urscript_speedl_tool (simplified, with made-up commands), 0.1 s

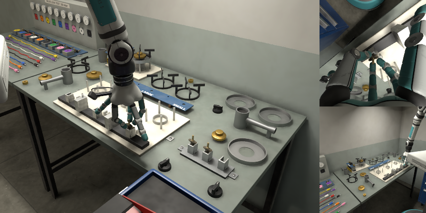R -100 515 765, 4 100 4, 66 -6 75, 20, tips 0 -18 147, 113 -37 129, 11 15 147, -11 15 147, -110 -36 132. Base. Camera 589, 0 51 86, 100 0 0

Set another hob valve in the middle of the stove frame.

speedl(in_tool([0.003, -0.004, -0.013, 0.00, 0.00, 0.00]), a=5)
rq_move(221)
set_thumb([0.000, 0.000, 0.000])
set_index([0.000, 0.000, 0.000])
set_middle([0.000, 0.000, 0.000])
set_ring([0.000, 0.000, 0.000])
set_little([0.000, 0.000, 0.000])
set_base([0.000, 0.000, 0.00])
